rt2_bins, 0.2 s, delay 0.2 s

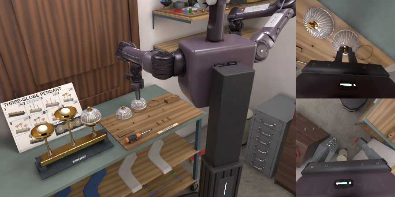R 425 -369 364, -7 -3 -100, 48 88 -6, 110. L 596 235 112, 0 0 -100, 77 -64 0, 16. Base. Camera -858 536 933, 84 -22 -49, -27 -96 -4

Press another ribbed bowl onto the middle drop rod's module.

0 128 128 128 128 128 128 0 127 130 166 128 128 128 255 128 128 128
